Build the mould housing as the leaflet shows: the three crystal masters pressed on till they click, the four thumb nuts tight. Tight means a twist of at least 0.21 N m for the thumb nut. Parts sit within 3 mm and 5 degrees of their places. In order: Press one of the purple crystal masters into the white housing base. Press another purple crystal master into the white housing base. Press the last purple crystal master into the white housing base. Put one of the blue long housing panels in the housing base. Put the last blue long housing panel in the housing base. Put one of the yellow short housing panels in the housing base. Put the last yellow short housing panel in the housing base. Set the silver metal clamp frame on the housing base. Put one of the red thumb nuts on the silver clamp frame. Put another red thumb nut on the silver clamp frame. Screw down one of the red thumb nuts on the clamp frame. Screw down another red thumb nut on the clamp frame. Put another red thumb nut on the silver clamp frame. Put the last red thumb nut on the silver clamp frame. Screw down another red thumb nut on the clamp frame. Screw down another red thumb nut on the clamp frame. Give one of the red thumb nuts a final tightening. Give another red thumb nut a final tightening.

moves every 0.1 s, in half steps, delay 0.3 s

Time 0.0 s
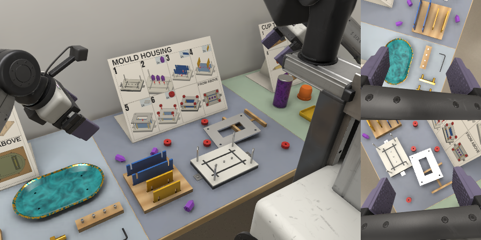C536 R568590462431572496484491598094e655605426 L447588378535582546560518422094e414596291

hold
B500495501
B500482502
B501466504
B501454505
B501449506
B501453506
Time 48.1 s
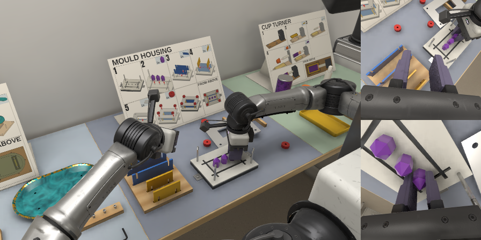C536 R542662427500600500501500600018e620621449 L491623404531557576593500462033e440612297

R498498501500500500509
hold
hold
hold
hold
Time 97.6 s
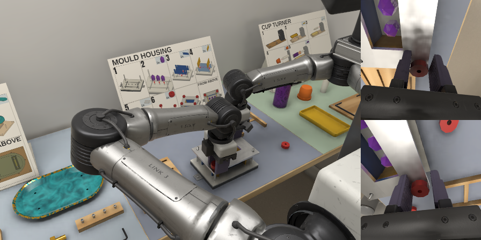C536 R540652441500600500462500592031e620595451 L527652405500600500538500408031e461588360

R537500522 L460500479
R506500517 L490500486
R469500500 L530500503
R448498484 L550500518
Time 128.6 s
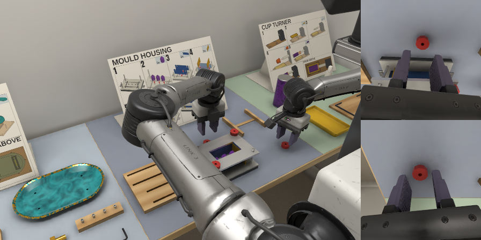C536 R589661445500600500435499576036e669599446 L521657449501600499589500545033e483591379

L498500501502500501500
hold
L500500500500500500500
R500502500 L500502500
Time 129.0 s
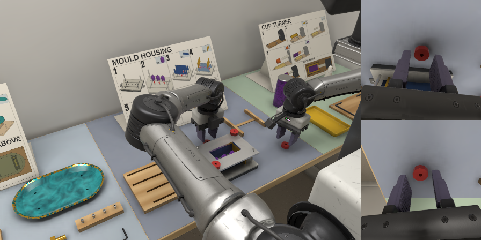C536 R588661445499600500435499576036e669599446 L521661449500600500589500545033e483593380

R502516499500504500500 L502516499500510500500
R502532501499508498500 L503532497500520500500
R502540501499508498500 L503540497498520501500
R502536499 L502538499500512500500
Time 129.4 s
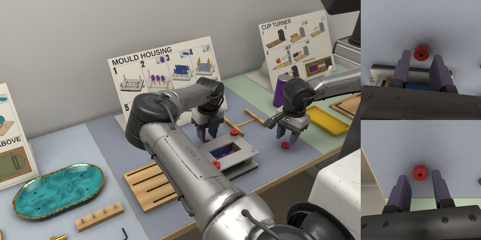C536 R589663445500600500436500577036e669600446 L521663449500600500592500540033e483594380

R500522500500502500500 L502526499
R500508500
hold
R500500500500500500464 L500500500500500500467
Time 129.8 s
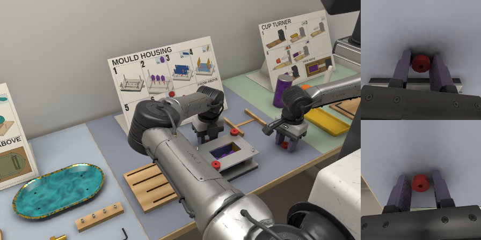C536 R589669445500600500439500579036e668603446 L522669449500600500594500533033e484598381

hold
L500500500
hold
hold
hold
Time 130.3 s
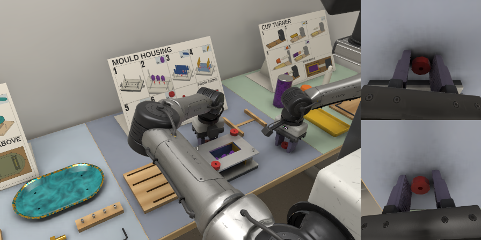C536 R589669445500600500439500579029e668604446 L522669449500600500594500533028e484598381

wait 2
R495476497500492500500 L500476500
R485452491500478500500 L499450498500498500500
R466450480501448502500e472472511 L496426491500490500500
R451460469498420501500 L488414476498478501500
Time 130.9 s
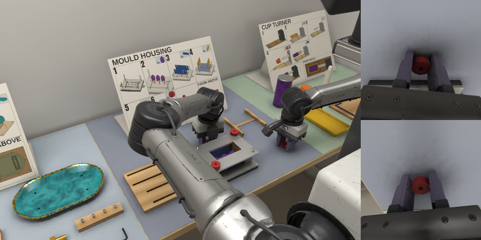C536 R589669445501600500438501579027e668603446 L522669449500600500594500533027e484597380

R442464461498406501500 L475420451498454501500
R440464460500402500500 L466438426500432500500
R442464459500402500500e431476514 L463458414500424500500
R442466459500402500500e433472511 L464472416499426498500
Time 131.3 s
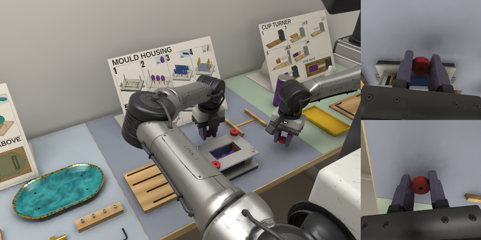C536 R581659440500600499410500544027e659598449 L520653445500600500589500545027e478586375

R442464461498402501500 L474490439499444498500
R442464461498404501500 L484506463498466501500
R443464463500404500500 L494508483498484501500
R448472466500410500500
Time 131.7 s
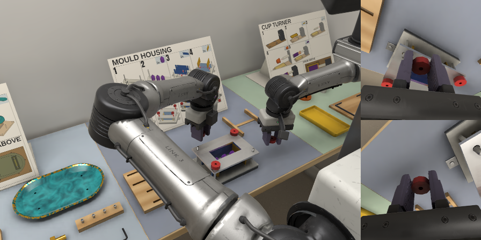C536 R568651431500600500404500472027e645593452 L513644428500600501554499584027e466578362

R460488473501430502500
R475504482500456500500e469498500
R489506490500480500500
hold
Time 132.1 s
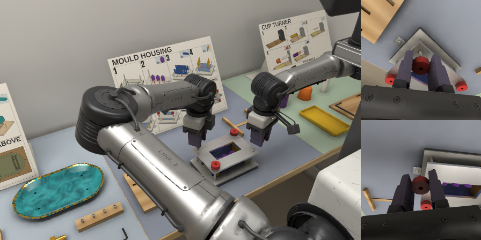C536 R556645423500600500447500415027e632591452 L511645425500600500545500589027e465578361

hold
R501500502500500500500
hold
L500500500500498500500
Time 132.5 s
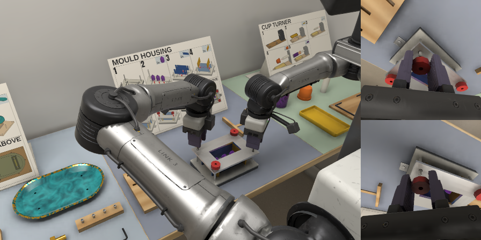C536 R554645422500600500455500411027e630591452 L511645425500600500545500589027e465578361

hold
hold
R500508500 L500508500
R500516500 L499516498
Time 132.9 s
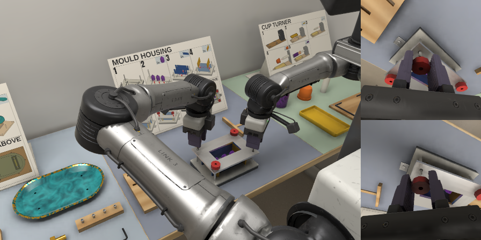C536 R554645422500600500455500411027e630591452 L511646425500600500545500589027e465578361

R500520500502500499500 L501518498
R500518500 L502516499
R500516500 L500516500
R500514500 L498516501
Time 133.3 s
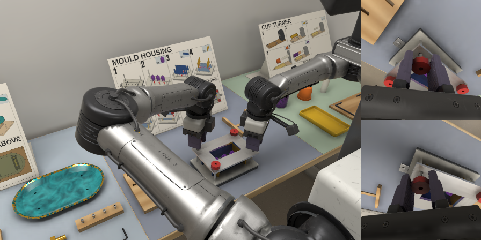C536 R554648422501600500455501411027e629592452 L512648425500600500545500589027e465579362

R500514500 L500516500
R500512500 L500520500
L500522500
hold
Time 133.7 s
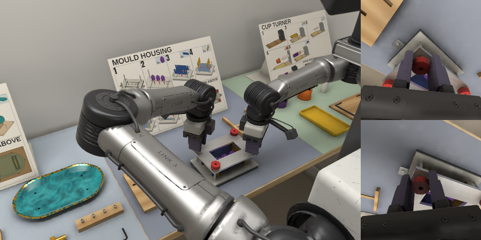C536 R554651422501600501455501411027e629594452 L512649425500600500545500589027e465580362

hold
hold
L501512498
L501504498
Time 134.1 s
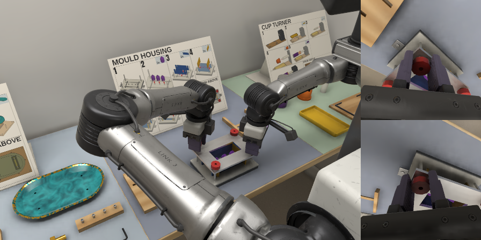C536 R554652422501600501455501411027e629594452 L511650425500600500545500589027e465580362

L501496498
L501488498
L500476500
L498472501
L498480501
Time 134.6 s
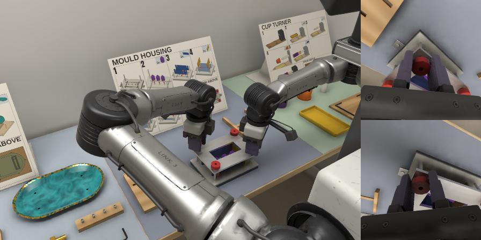C536 R554652422501600501455501411027e629594452 L512649425500600500545500589027e465580362

L500490500
L500500500
L500506500
hold
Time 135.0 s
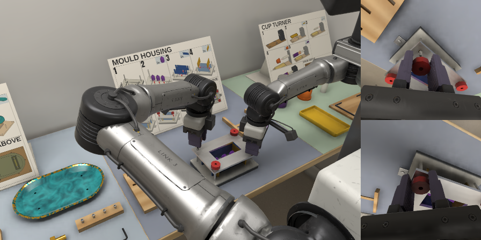C536 R554652422501600501455501411027e629594452 L512645425500600500545500589027e465578361

hold
hold
L502510499e503498503
L503520497501500502500
